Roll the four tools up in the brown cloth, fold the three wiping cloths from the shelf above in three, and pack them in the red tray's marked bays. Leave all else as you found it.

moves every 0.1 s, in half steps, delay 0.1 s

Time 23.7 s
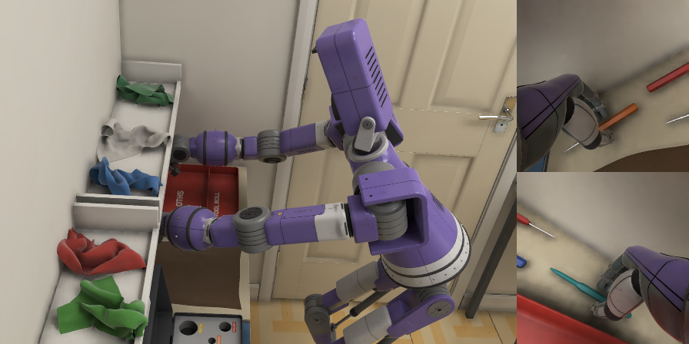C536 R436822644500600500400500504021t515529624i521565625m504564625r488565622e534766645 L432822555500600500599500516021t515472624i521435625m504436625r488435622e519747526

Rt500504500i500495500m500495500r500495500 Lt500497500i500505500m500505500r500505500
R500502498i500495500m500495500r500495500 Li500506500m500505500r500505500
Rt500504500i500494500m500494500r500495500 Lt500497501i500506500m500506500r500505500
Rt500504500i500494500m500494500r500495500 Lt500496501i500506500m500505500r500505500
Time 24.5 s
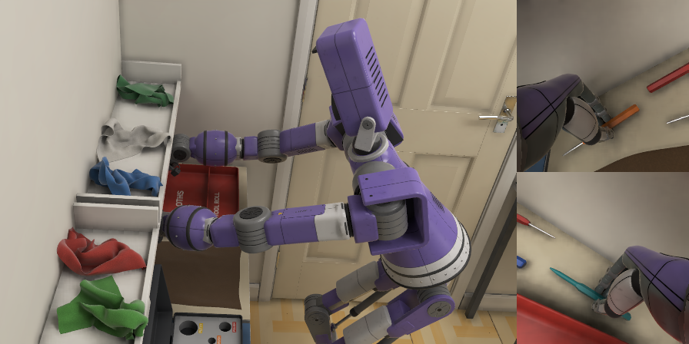C536 R436822644500600500400500504010t515532625i521556626m504557626r487554622e534766645 L432822555500600500599500516009t515469625i521444626m504444626r487447622e519747526

Rt501516495i499494497r500497499 Lt501484495i499507497m500503498
L500504500t501486495r500503499
Rt501513496i499493498 Li500508497
Rr501497499 Lt500487496
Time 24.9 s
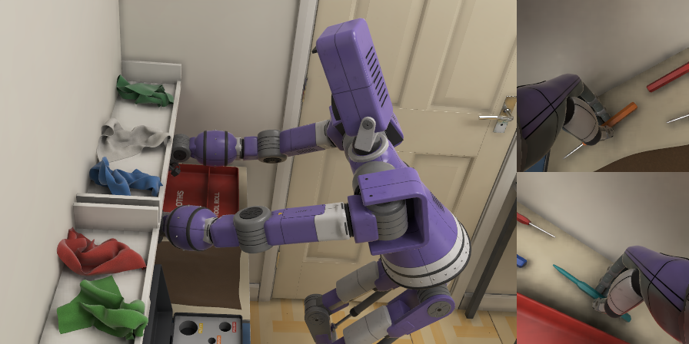C536 R436823644500600500400500504008t516534624i520557625m504556625r487553622e534766645 L432822555500600500599500516008t516467624i520444626m504445625r487448622e519747526

L500502500
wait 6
Rt500514496
hold
hold
R500498500 L500500502t499487496m500502500r501503498
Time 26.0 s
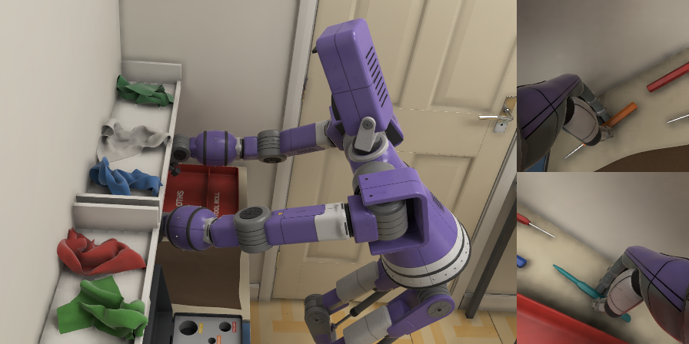C536 R436822644500600500400500504008t516533624i520556626m504556625r488553622e534766645 L432822555500600500599500516008t516467624i521444626m504445625r487448622e519747526

R500494500 L500496502
R500484500 L502490500
R500478500 L502484499
R500474498499498504500 L504482501
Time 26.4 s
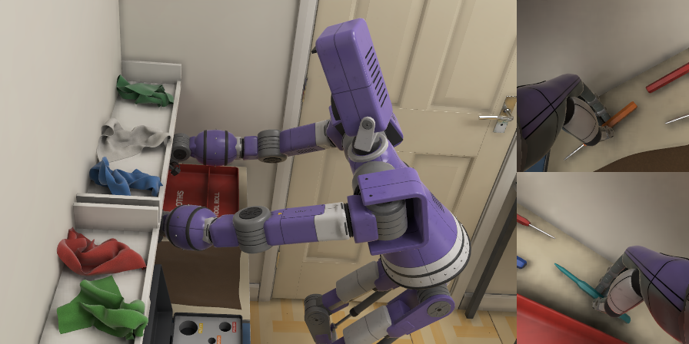C536 R436821644500600500400500504008t516534624i520557626m504556625r488553622e535766646 L432822555500600500599500516008t515467624i521444626m504445626r487449621e519746525

R499474498499498506500 L507482504500502500500r500501500
R500476498499500506500 L511484505
R499476496500500506500 L515488506500504500500
R499478496500500506500t499513496i500492497 L517490506
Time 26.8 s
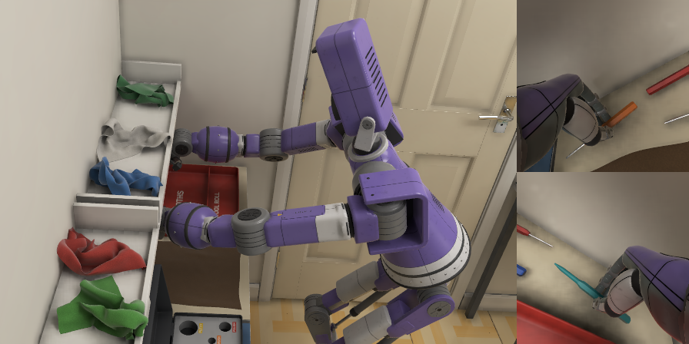C536 R436816643497600500400497504008t516534624i520557626m504556625r488553622e536766648 L434818555500600500599500515008t515467624i521444626m504444626r487449622e518744520

R499480496500500506500 L517490506
R500480498500500506500 L515492506500502500500
R500484498500500506500 L513492505
R500488498 L510494502
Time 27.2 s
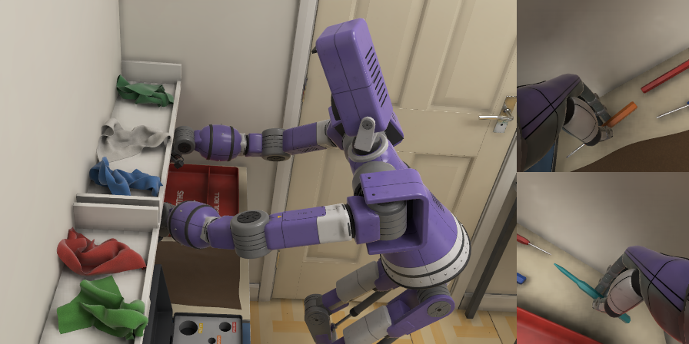C536 R436812642492600500400492503008t516534624i521557626m504556625r488553622e538767650 L437816557499600500599501513008t515467624i521444626m504444626r487449622e517742516

R500492498499500504500 L507496504500502498500
R500496500
hold
hold
